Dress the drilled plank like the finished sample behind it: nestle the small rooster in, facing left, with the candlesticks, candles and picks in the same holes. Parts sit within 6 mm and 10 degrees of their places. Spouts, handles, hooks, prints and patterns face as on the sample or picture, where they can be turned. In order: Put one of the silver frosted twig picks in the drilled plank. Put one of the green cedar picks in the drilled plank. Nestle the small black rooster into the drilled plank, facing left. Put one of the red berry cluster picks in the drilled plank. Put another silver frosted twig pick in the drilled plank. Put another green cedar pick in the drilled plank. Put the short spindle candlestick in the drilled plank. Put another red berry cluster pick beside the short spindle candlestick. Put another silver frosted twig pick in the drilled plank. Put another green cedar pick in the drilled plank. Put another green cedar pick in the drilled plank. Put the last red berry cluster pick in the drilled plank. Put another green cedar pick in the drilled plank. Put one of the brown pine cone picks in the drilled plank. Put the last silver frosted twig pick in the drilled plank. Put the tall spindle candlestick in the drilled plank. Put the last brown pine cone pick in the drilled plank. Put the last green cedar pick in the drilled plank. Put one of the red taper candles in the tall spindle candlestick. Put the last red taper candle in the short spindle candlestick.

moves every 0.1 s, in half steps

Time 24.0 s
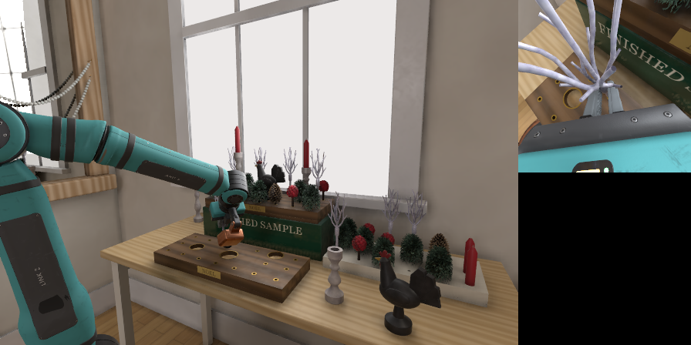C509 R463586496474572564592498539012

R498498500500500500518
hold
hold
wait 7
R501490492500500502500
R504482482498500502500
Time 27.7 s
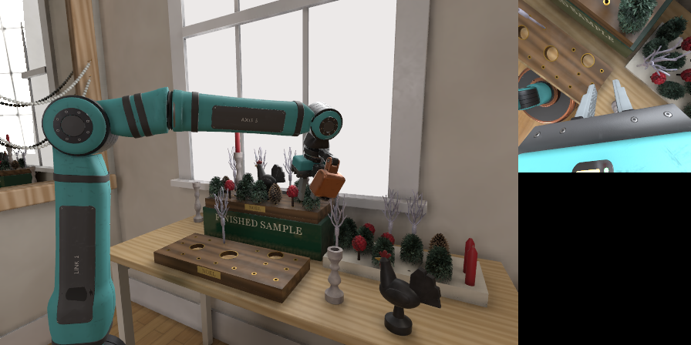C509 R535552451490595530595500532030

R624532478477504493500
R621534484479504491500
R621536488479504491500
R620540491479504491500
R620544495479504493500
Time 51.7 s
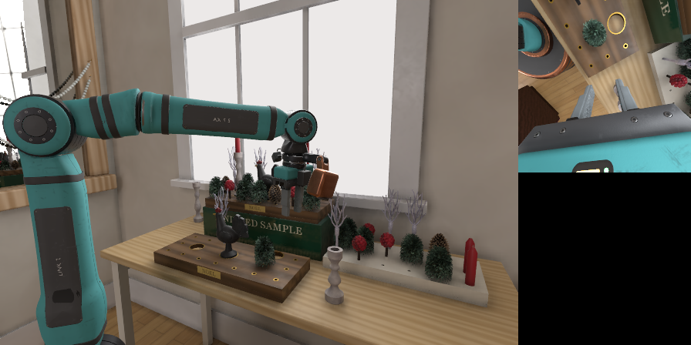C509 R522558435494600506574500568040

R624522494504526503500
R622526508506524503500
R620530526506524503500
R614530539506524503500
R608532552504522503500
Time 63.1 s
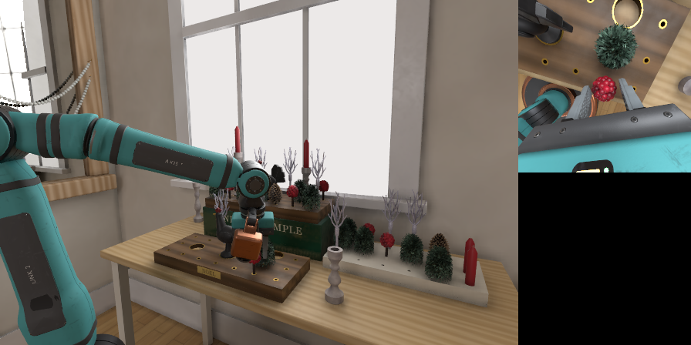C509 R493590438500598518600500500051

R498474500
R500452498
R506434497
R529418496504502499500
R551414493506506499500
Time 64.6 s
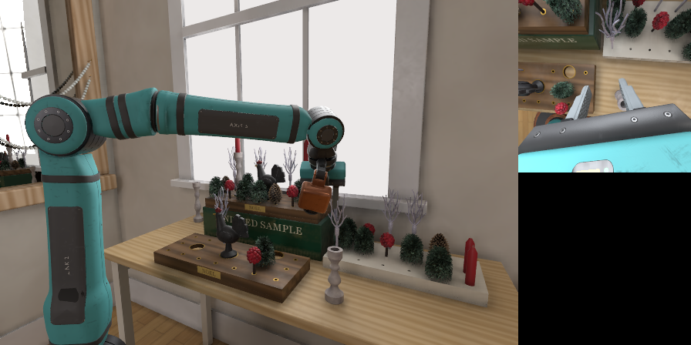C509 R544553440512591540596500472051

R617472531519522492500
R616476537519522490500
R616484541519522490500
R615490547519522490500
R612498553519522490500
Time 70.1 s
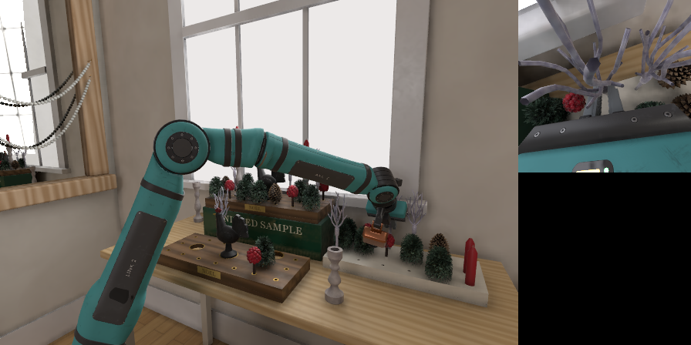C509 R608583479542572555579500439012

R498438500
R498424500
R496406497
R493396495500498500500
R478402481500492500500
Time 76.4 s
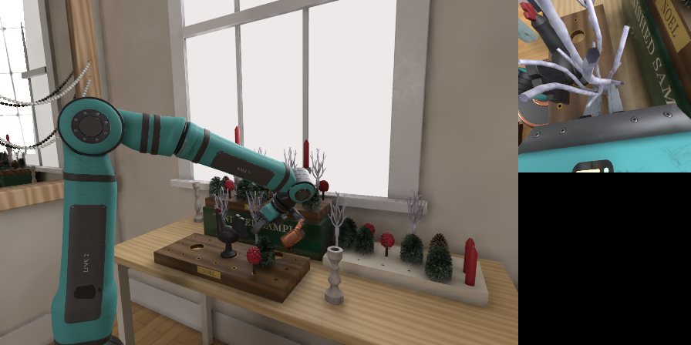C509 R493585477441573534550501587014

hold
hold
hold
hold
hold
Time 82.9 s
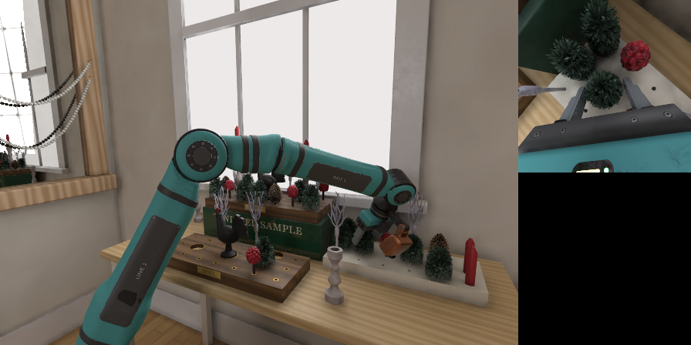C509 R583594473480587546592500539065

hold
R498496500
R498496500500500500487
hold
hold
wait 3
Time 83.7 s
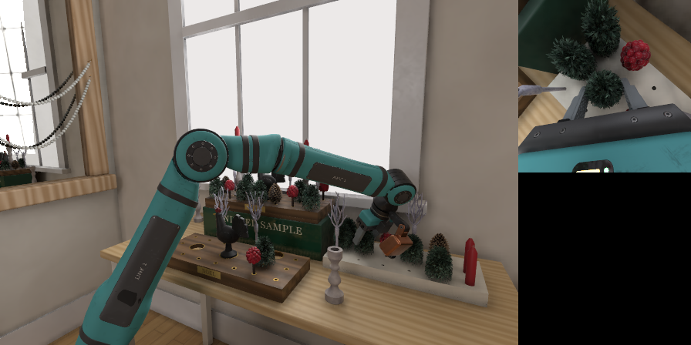C509 R583594473480587546592500539057

R498486500
R498476500
R498462500
R498454500
R498442500
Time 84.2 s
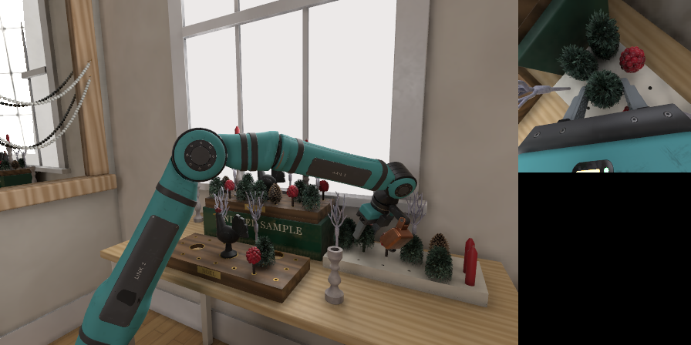C509 R583588473480587546592500539057

R496432499
R496410499
R498390500
R498376500
R496372499
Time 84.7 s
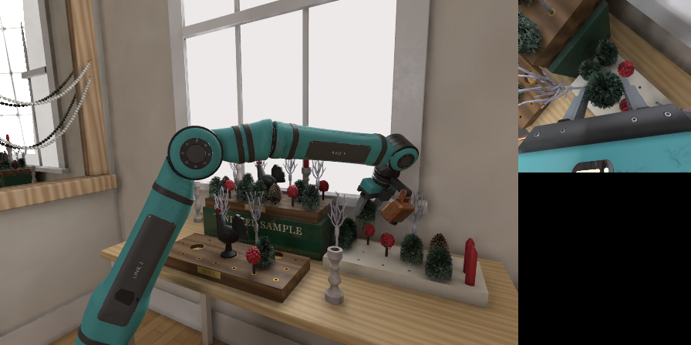C509 R583567473481587545592500539057

R491372493502500500500
R484376482
R471392462
R457414442
R439442423
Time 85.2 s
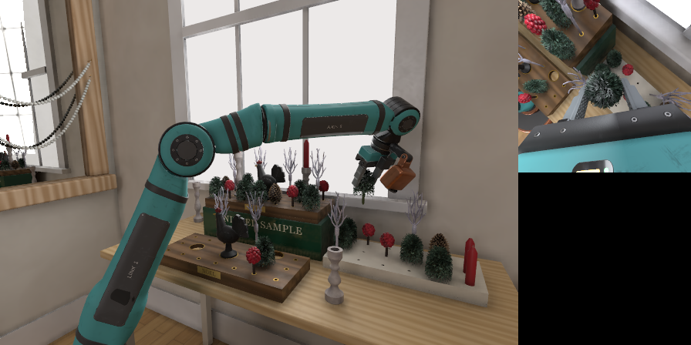C509 R578543466481587546592500539057

R425466410
R413490408
R407508409
R402524419
R399534424
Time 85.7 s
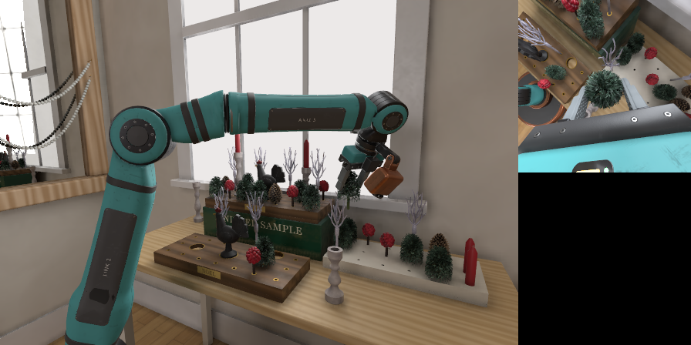C509 R559544446481586547592500539057

R396542434
R393548442
R391554452
R391558457
R392562466
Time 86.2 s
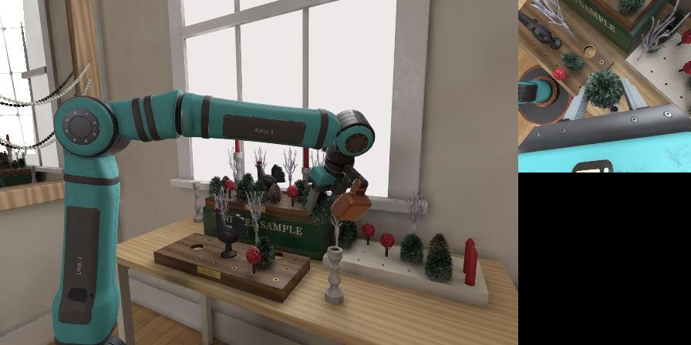C509 R536556434481586547592500539057

R391566472
R394570478
R395574484
R405576490
R416576495
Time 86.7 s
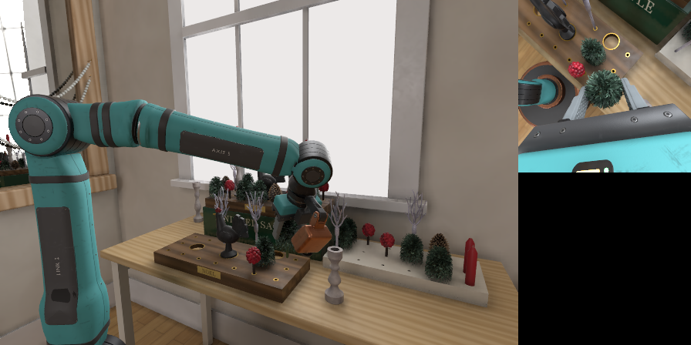C509 R514573430481586547592500539057

R440568498
R464558499
R484544498
R492532499
R496518499
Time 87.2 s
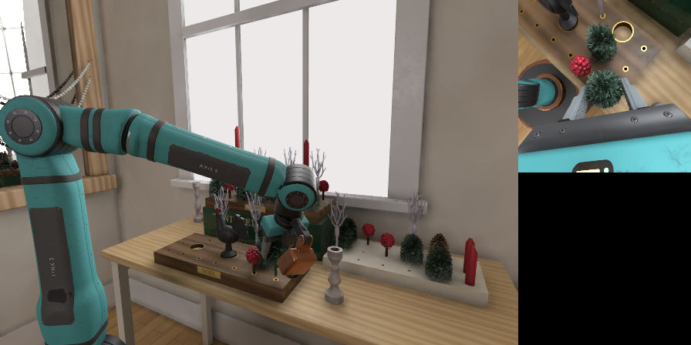C509 R507584430480586546592500539057

hold
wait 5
R498498500
R498500498
R498502498
R498504498
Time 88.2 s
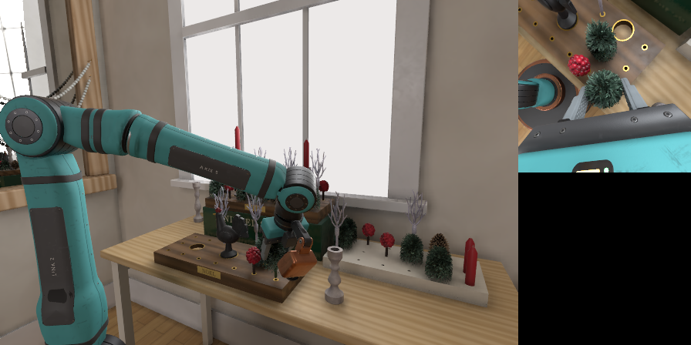C509 R507585430480586546592500539057

R498506500
R498508500
R498510500
R498512500
R498512500
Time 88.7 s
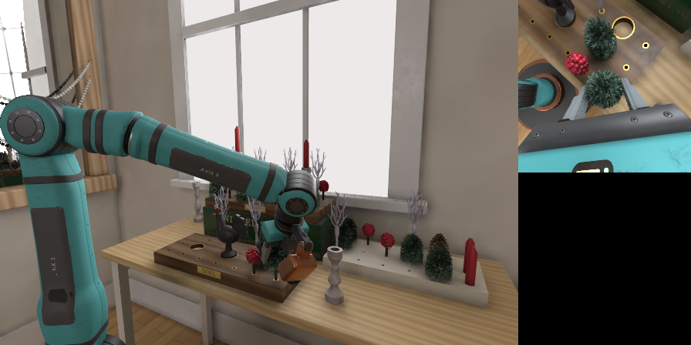C509 R508588430480586546592500539057

R496512499
R496510499
R496510499
R498510500
R498512500
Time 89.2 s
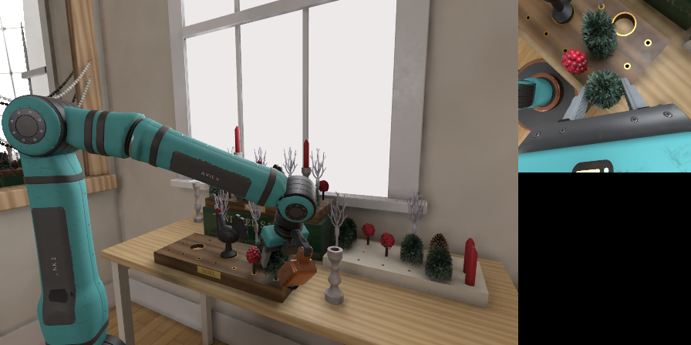C509 R507591430480587546592500539057

R498512500
R498512500
R498508500
R498504500
hold
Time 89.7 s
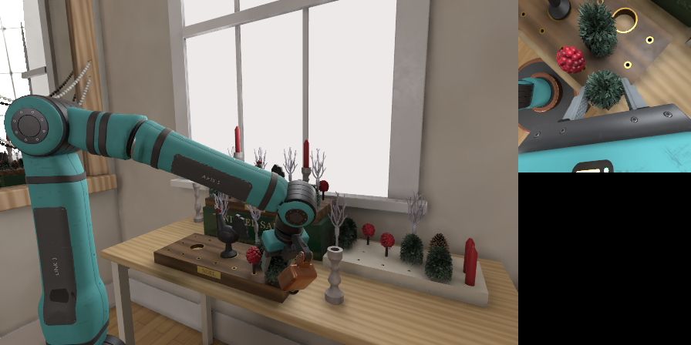C509 R508593430480587546592500539057

hold
hold
hold
R498498500500500498510
R498498500500500498507
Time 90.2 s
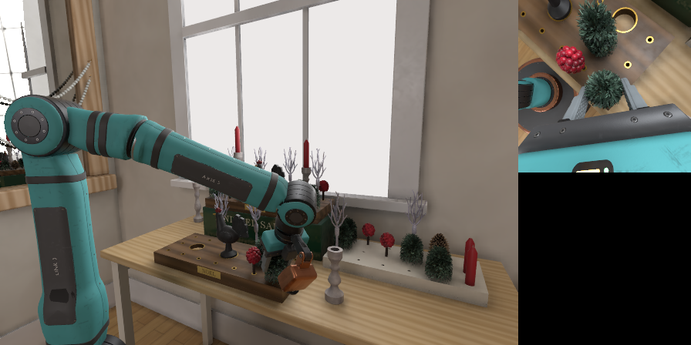C509 R508593430481587546592500539063

hold
hold
hold
hold
hold
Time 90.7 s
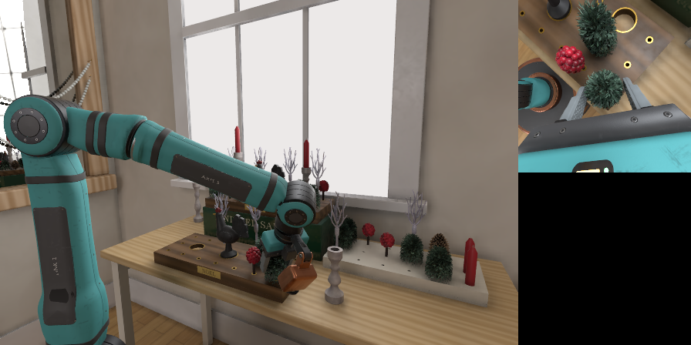C509 R508593430481587546592500539064

R496488499
R496474499
R498452500
R500434500
R510418497498500500500
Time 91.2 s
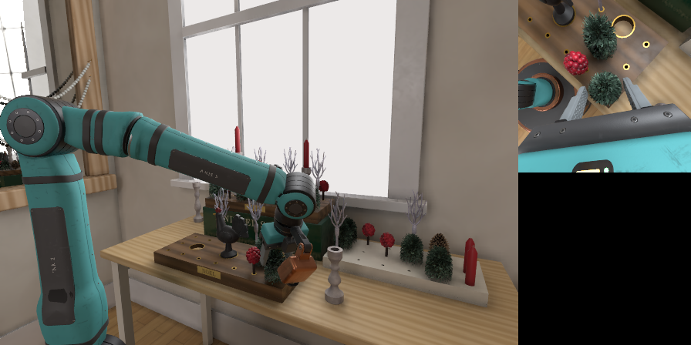C509 R508588430481587546592499539064

R521410495496496499500
R550414488490490497500
R575424484487484494500
R598442478483480492500
R608458476481478489500
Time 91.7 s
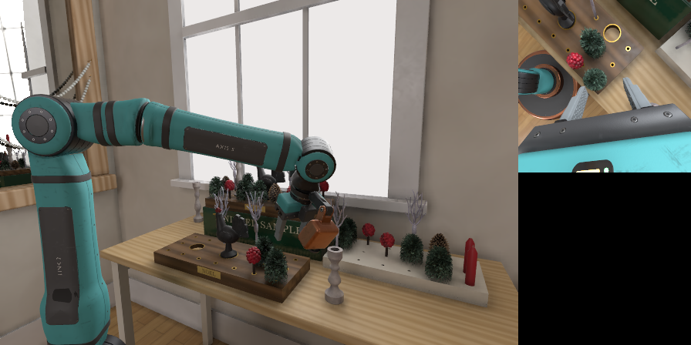C509 R520569427481591538589500546064

R612480474479476487500
R610498474479476487500
R594520478483480488500
R571534483489486491500
R542538489
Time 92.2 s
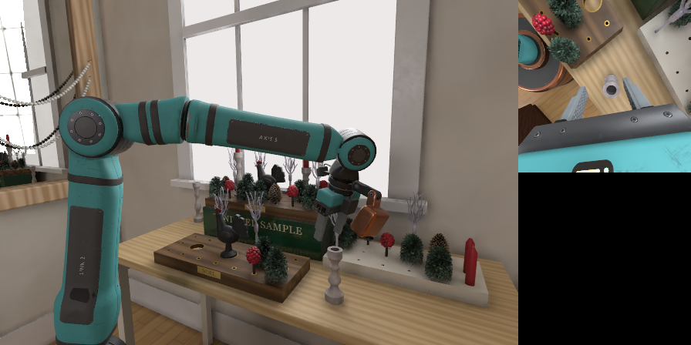C509 R543570423483596522580500560064

R519532494496496497500
R506518499
hold
R498500500
hold
hold
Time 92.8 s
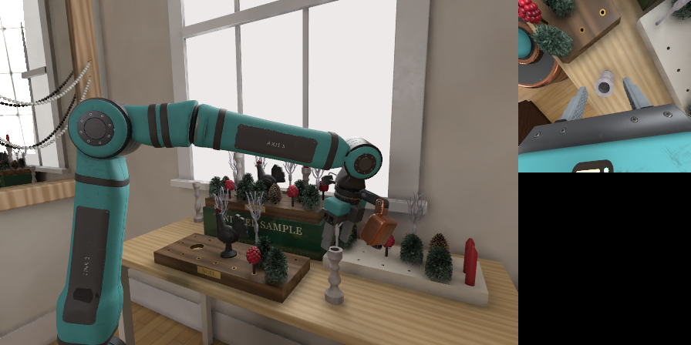C509 R545575422484597520579500561064

hold
hold
R498500500500500500491
R496504497
R496508497
R494510497
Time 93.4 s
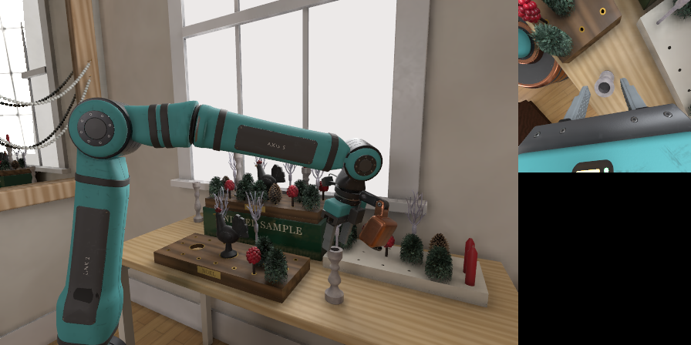C509 R545576422484597520579500561055

R496510497
R496510497
R498512498
R496512499
R496512499
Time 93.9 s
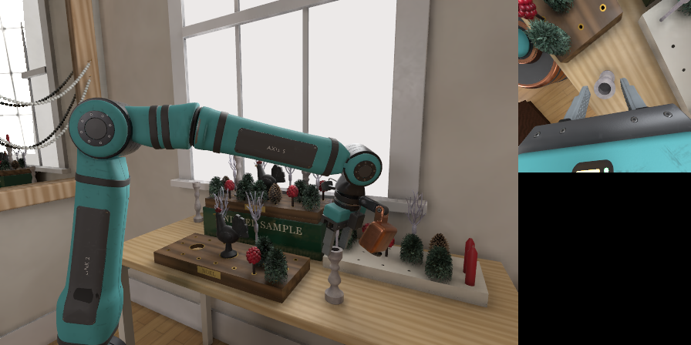C509 R545579421484597520579500561055

R496510499
R498510500
R498510500
R498512500
R498512500
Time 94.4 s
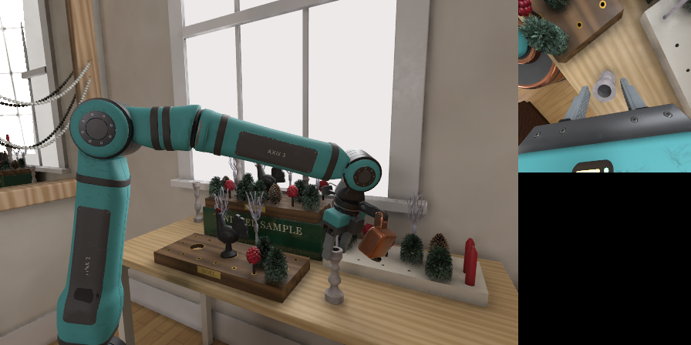C509 R545582421484597520579500561055

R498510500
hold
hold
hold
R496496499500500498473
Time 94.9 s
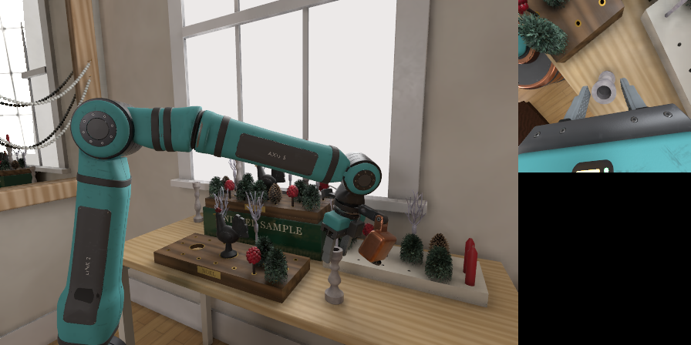C509 R545583421484597520579500561055

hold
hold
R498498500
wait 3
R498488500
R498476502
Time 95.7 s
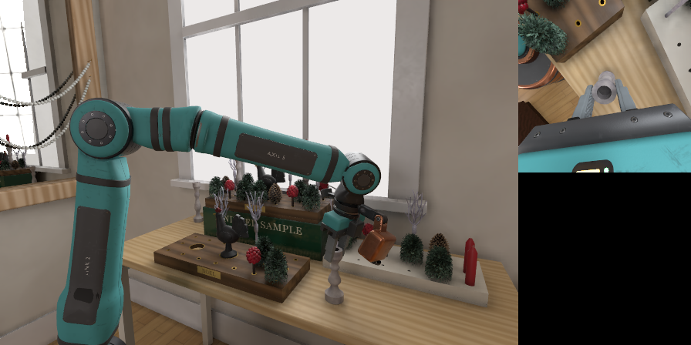C509 R545583421484597520579500561037

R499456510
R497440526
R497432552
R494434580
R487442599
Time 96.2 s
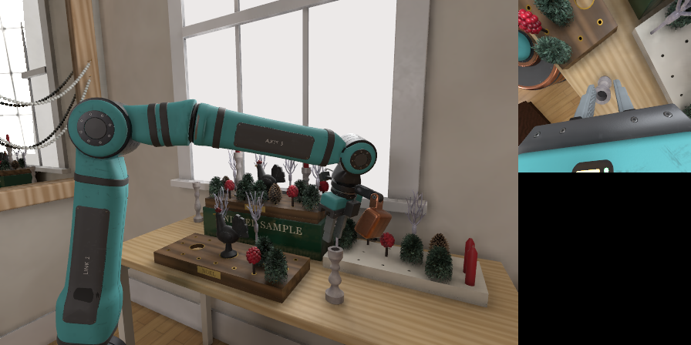C509 R545572429485597520579500561028

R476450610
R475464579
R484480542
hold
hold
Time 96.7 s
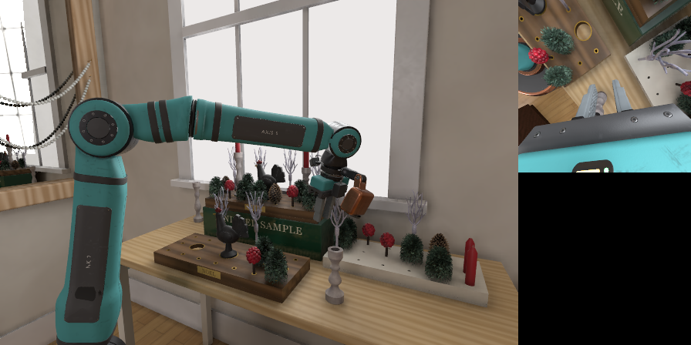C509 R542565444485597520579500561028

hold
R496498499500500500527
R498504498
R499514496
R500524484
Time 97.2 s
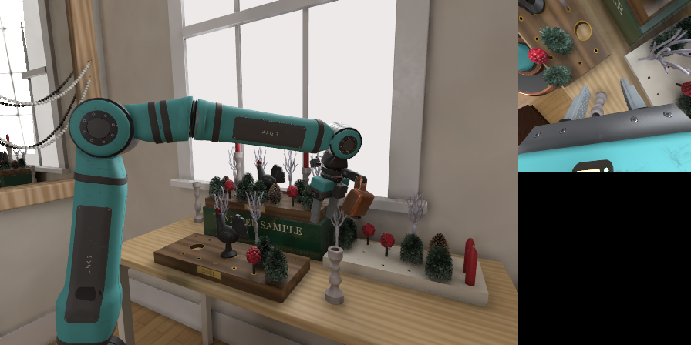C509 R542566444484597520579500561055

R502528470
R505520446
R507506428
R509494416
R509492416
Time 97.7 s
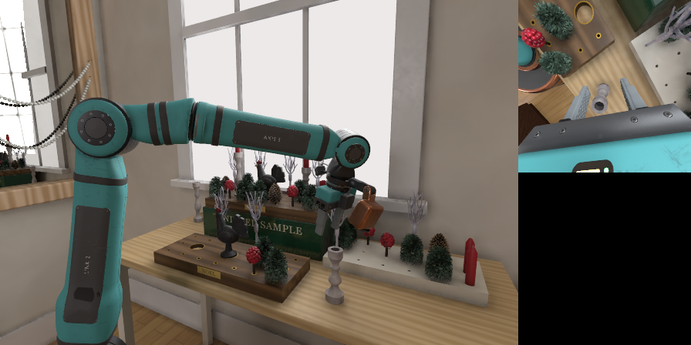C509 R543570432484597521579500561055

R507504430
R505520448
R502528470
R500524486
R497514496
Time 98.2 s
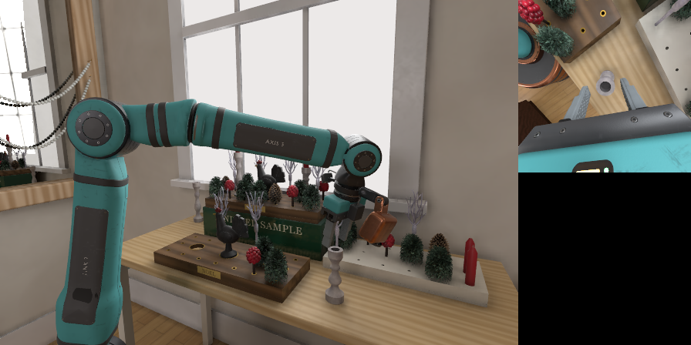C509 R545574421484597521579500561055

hold
hold
hold
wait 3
R498500500
R500504500
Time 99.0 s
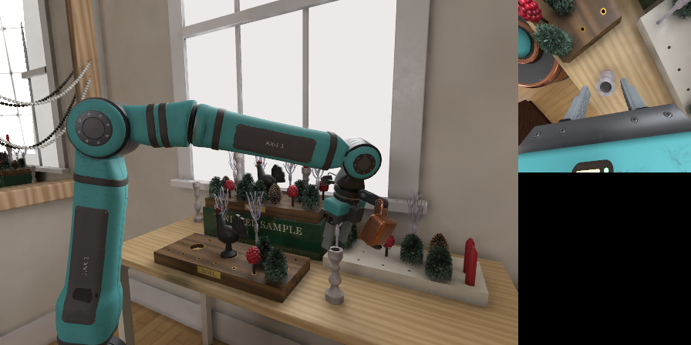C509 R545575421484597520579500561055

R500508500
R500510500
R498512500
R498512500
R498512500
